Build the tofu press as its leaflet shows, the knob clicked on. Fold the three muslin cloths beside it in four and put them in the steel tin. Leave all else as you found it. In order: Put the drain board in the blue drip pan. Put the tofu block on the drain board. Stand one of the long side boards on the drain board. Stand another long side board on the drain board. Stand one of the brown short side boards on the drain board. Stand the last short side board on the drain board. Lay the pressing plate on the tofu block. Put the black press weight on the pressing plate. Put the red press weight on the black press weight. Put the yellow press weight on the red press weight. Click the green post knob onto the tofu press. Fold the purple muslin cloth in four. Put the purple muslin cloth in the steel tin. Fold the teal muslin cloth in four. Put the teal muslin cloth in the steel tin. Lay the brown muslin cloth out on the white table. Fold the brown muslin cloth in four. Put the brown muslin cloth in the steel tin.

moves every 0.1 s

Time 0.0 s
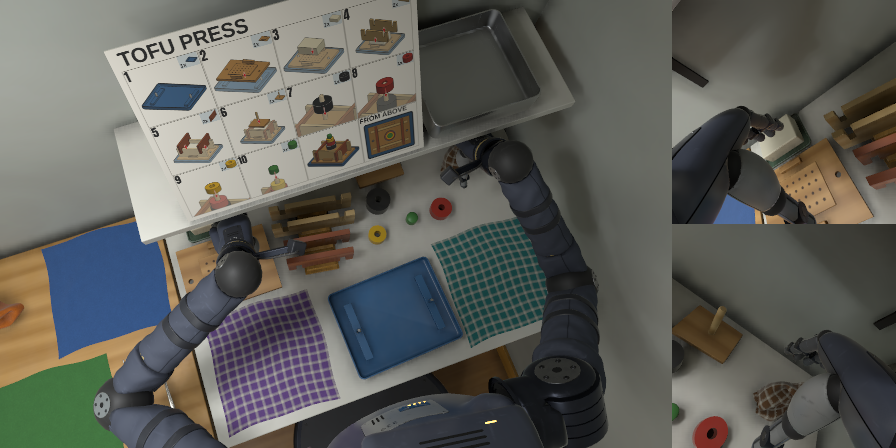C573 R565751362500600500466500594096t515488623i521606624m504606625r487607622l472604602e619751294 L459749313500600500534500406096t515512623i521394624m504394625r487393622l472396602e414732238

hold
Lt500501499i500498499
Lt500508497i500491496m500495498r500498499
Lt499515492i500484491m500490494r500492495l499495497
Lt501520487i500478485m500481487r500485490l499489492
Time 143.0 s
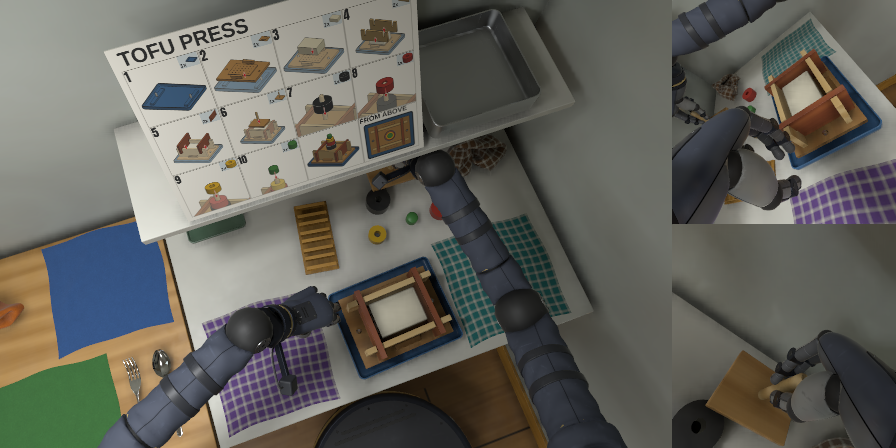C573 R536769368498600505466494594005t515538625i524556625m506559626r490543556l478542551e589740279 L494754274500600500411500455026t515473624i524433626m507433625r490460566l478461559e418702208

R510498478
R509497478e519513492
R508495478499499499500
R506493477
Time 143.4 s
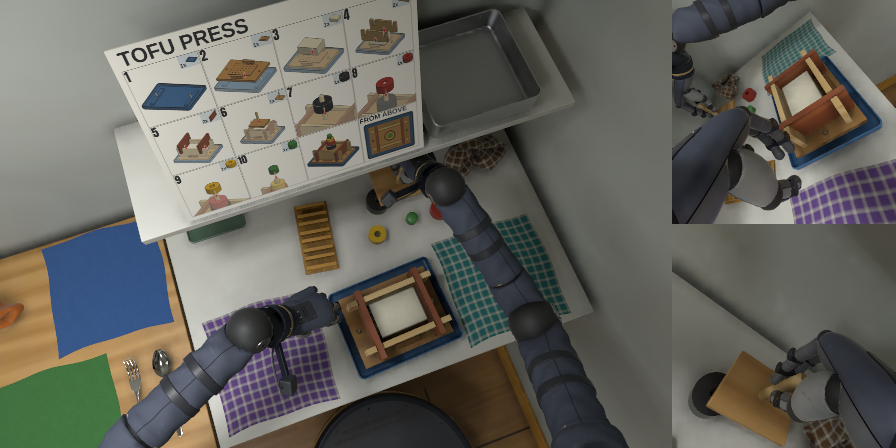C573 R539767358499600505465495594005t515538625i524556625m506559626r490543556l478542551e597746275 L494754274500600500411500455026t515473624i524433626m507433625r490460566l478461559e418703208

R503492476498500500500
R500489475498500500500
R498487474
R498486474498499499500
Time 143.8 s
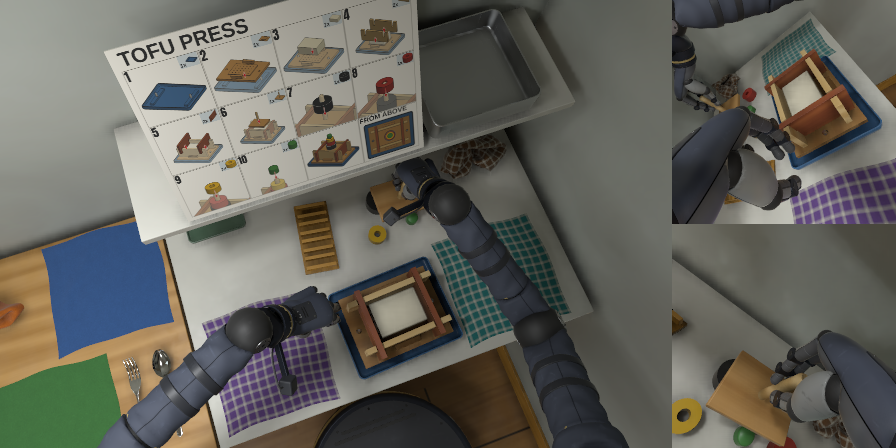C573 R540763348498600504465496594005t515538625i524556625m506559626r490543556l478542551e601750272 L494754274500600500411500455026t515473624i524433626m507433625r490460566l478461559e418702208

R498486474
R498486474
R498486474498500500500
R497486474
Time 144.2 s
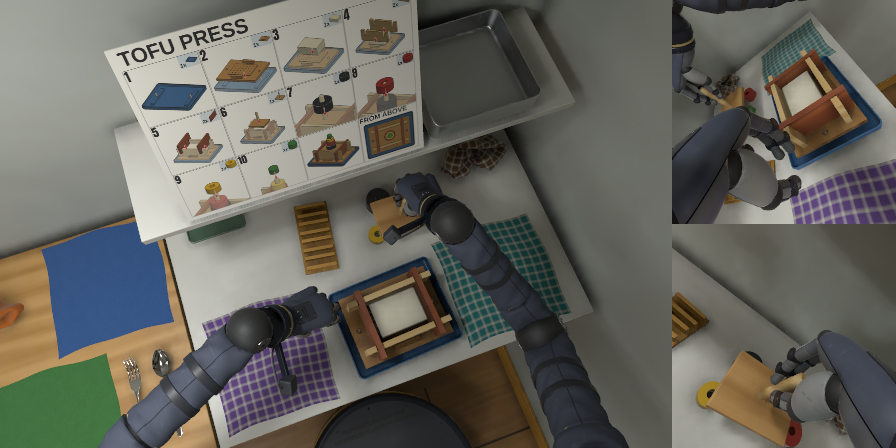C573 R539757336499600502465498594005t515538625i524556625m506559626r490543556l478542551e602751271 L494754274500600500411500455026t515473624i524433626m507433625r490460566l478461559e418702208

R497487473499499499500
R498489473499499499500
R498490473
R498493472498499500500
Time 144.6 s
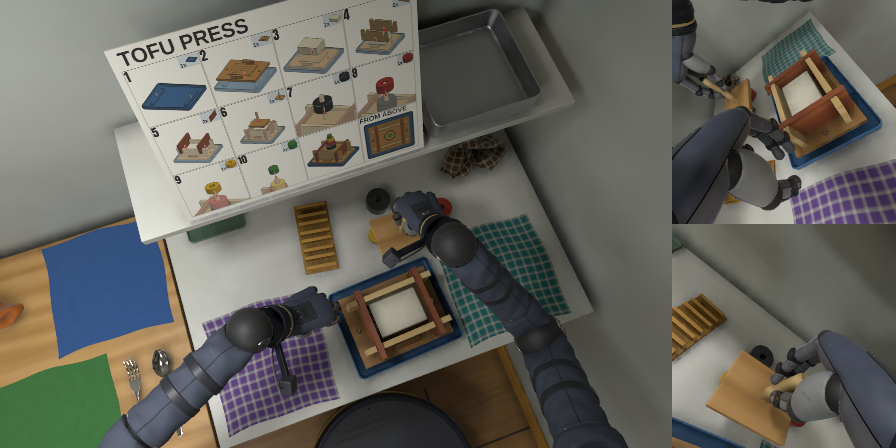C573 R538752324500600501464499593005t515538625i524556625m506559626r490543556l478542551e602753269 L494754274500600500411500455026t515473624i524433626m507433625r490460566l478461559e418702208

R499495472
R499496471
R499498471t500512496
R499499471500499500500
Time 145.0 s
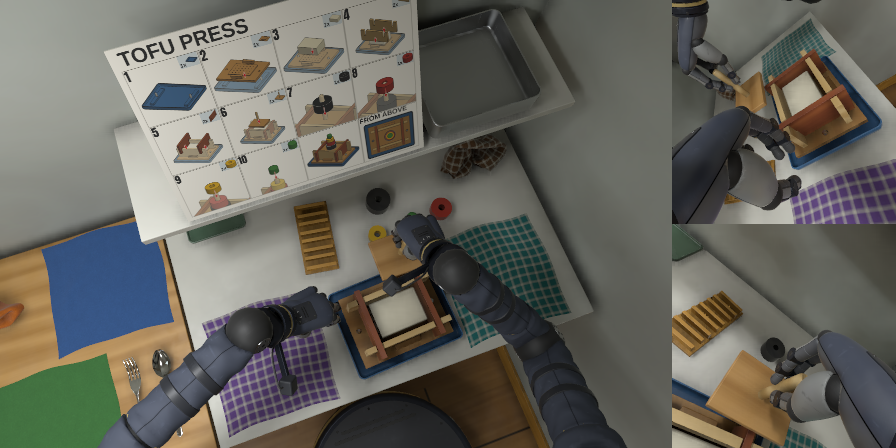C573 R537751313500600500463500593005t515538625i524556625m506559626r490543556l478542551e602756266 L494754274500600500411500455026t515473624i524433626m507433625r490460566l478461559e418702208

R498499470
R498499470
R499500471499499499500
R499499472e500503497
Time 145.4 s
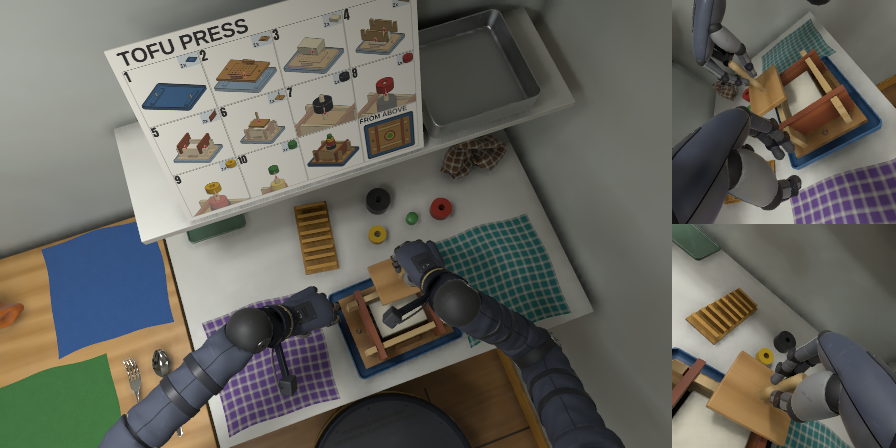C573 R537751299500600500462500593005t515538625i524556625m506559626r490543556l478542551e602759263 L494754274500600500411500455026t515473624i524433626m507433625r490460566l478461559e418702208

R499499472500499500500e509496504
R499499475e518487513 Le500496500
R500499478e519481517
R500499481e515481516
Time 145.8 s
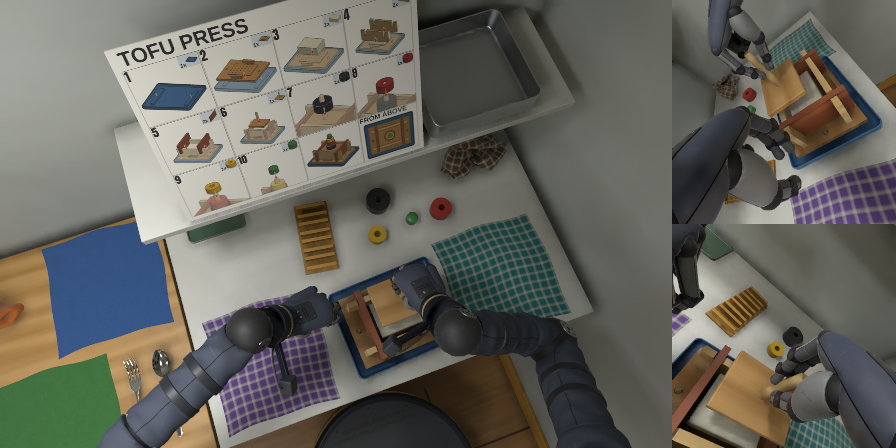C573 R537751288500600501462499592005t515538625i524556625m506559626r490543556l478542551e607755267 L494754274500600500411500455026t515473624i524433626m507433625r490460566l478461559e418701208

R499500483e511483514
R499500486499499500500e508487511
R500500490e505490507
R500502495e505493504
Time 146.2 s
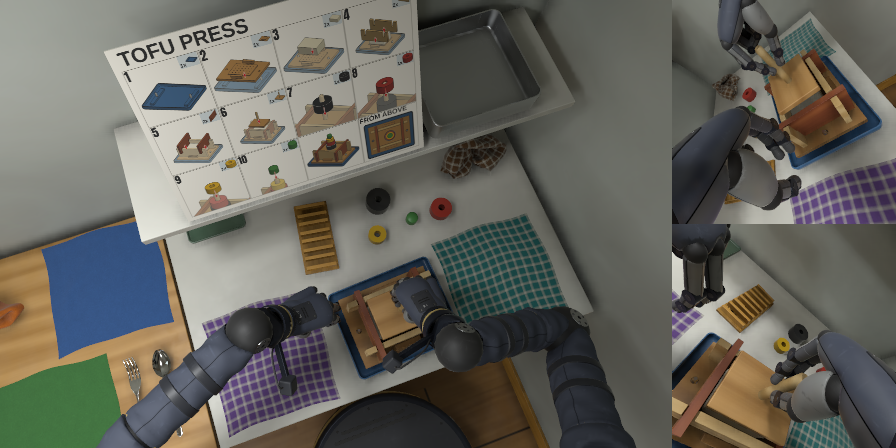C573 R536751283500600500461500592005t515538625i524556625m506559626r490543556l478542551e611749272 L494754274500600500411500455026t515473624i524433626m507433625r490460566l478461559e418702208

R500503498e505494503
Re504497502
hold
hold
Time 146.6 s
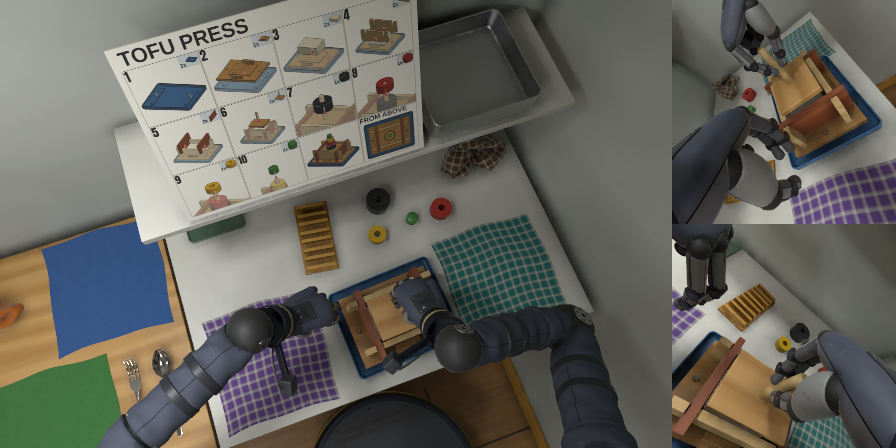C573 R536752282500600500461500592005t515538625i524556625m506559626r490543556l478542551e613747272 L494754274500600500411500455026t515473624i524433626m507433625r490460566l478461559e418702208

R500501500e503497501
R500503499501499500500e505495502
R500503500e506494503
R500503500e506494503
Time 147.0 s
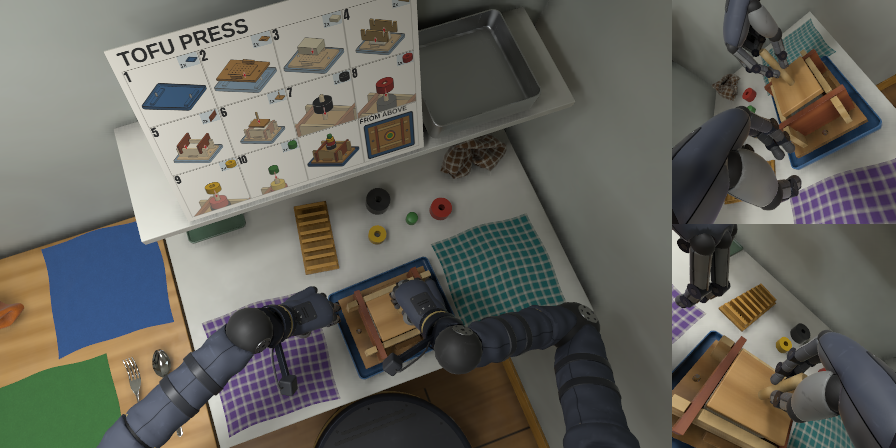C573 R536753283500600501460499592005t515538625i524556625m506559626r490543556l478542551e615746273 L494754274500600500411500455026t515473624i524433626m507433625r490460566l478461559e418701208

R500503500e505497501
R500503499e503500500
R501503499
R500503500
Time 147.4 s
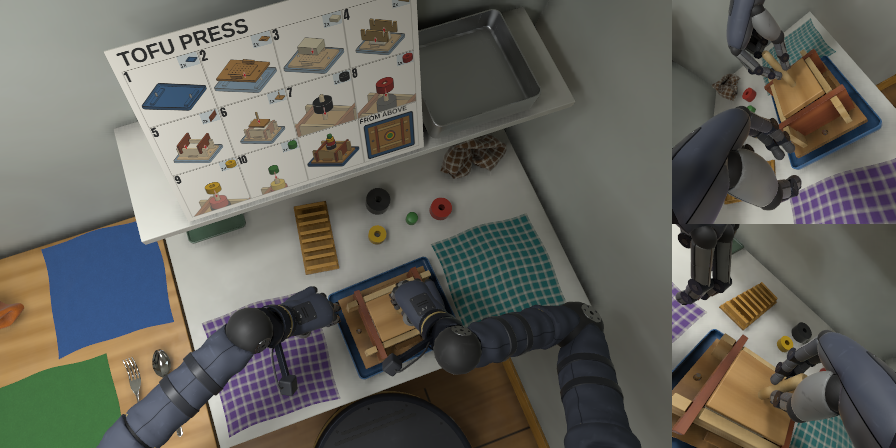C573 R536755282500600500460500592005t515538625i524556625m506559626r490543556l478542551e616745273 L494754274500600500411500455026t515473624i524433626m507433625r490460566l478461559e418701208

R500504500
R500504500
R500504500
R500504500
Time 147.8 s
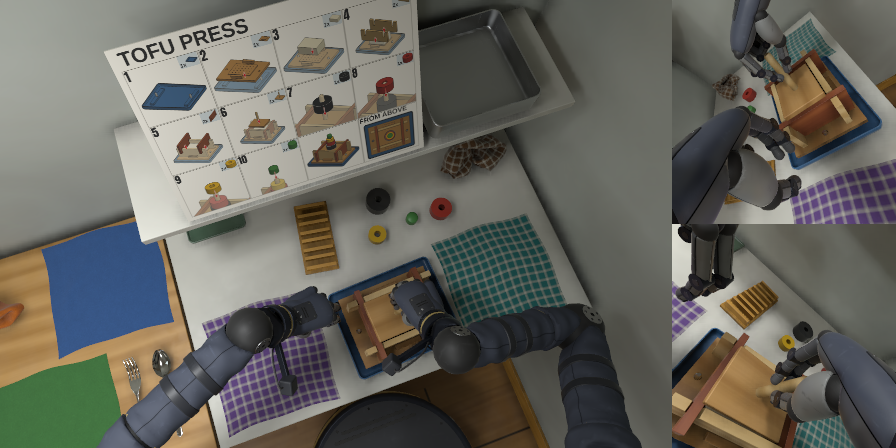C573 R536756282500600500460499592005t515538625i524556625m506559626r490543556l478542551e617746273 L494754274500600500411500455026t515473624i524433626m507433625r490460566l478461559e418701208

R500505500
R500506500i499496499m500491496
R500507499
R500508499
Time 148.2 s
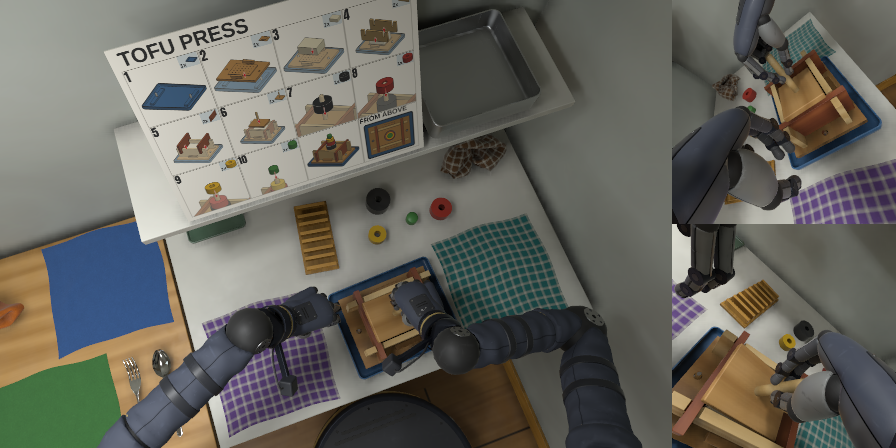C573 R536758282499600501460499592004t515538625i524556625m506559626r490543556l478542551e618746272 L494754274500600500411500455026t515473624i524433626m507433625r490460566l478461559e418701208

R500509499
R500509500
hold
R499506499
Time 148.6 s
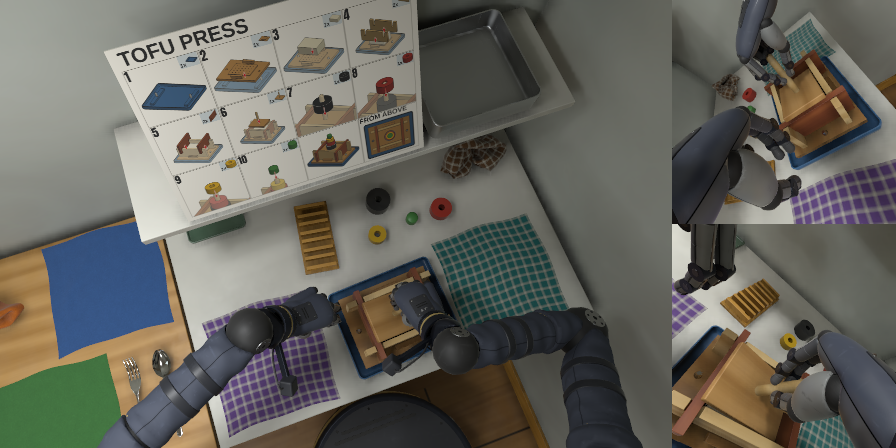C573 R537759283499600501460499592004t515537625i524556625m506558625r490543556l478542551e619747271 L494754274500600500411500455026t515473624i524433626m507433625r490460566l478461559e418701208

Rm500493497
hold
hold
hold
hold
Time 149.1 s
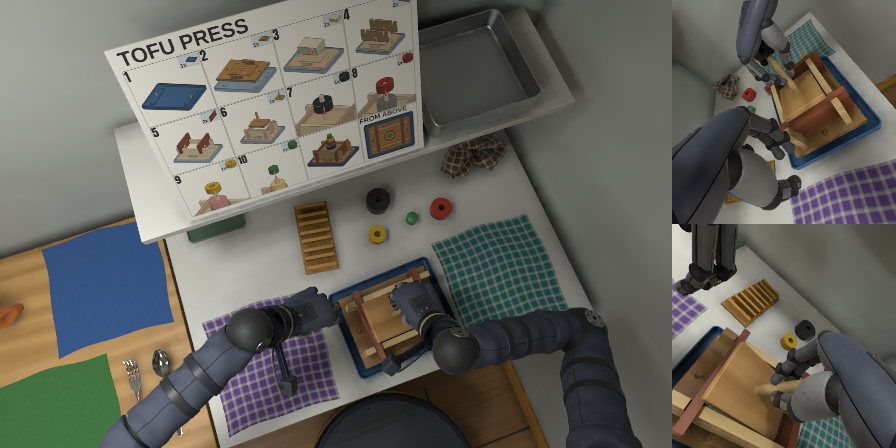C573 R536759282499600501460499592004t515537625i524556625m506558625r490543556l478542551e618747271 L494754274500600500411500455026t515473624i524433626m507433625r490460566l478461559e418701208

R500503500
R500502500
R500501500
R500499500500500500500
R500498500
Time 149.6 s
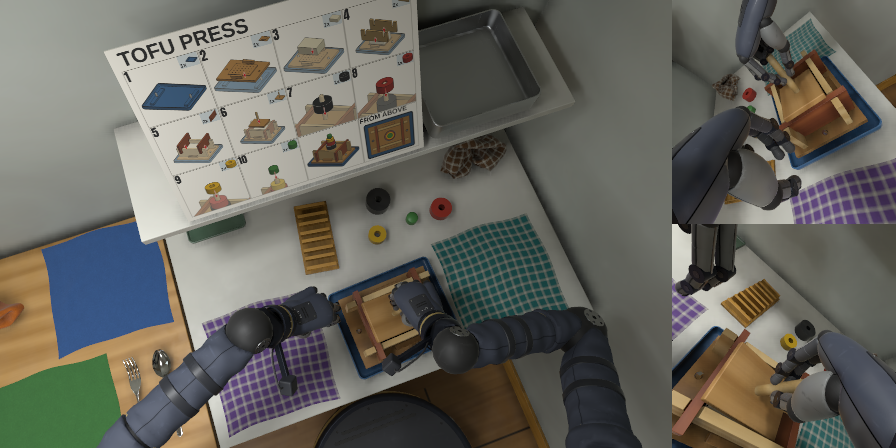C573 R536759283499600501460499592005t515537625i524556625m506558626r490543556l478542551e618747271 L494754274500600500411500455026t515473624i524433626m507433625r490460566l478461559e418701208

R500497500
R501497500
R502498500
R503499501
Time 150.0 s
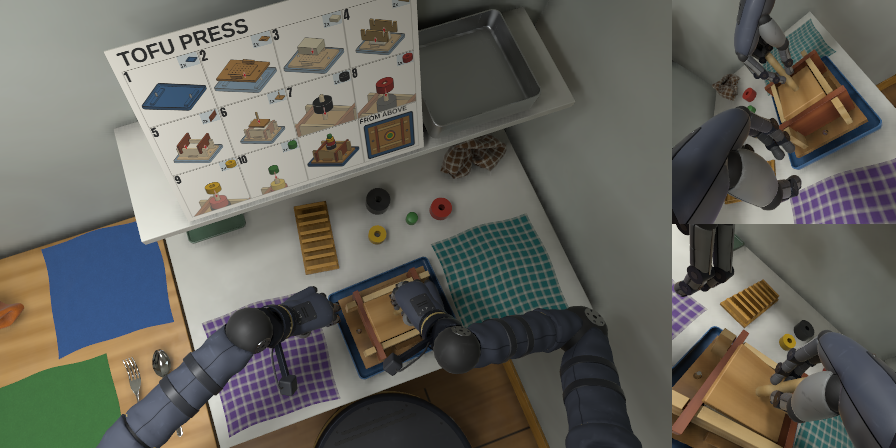C573 R537758283499600501460499592005t515538625i524556625m506559626r490543556l478542551e618746271 L494754274500600500411500455026t515473624i524433626m507433625r490460566l478461559e418701208

R503499501
R503499501
R503499501
R503500501
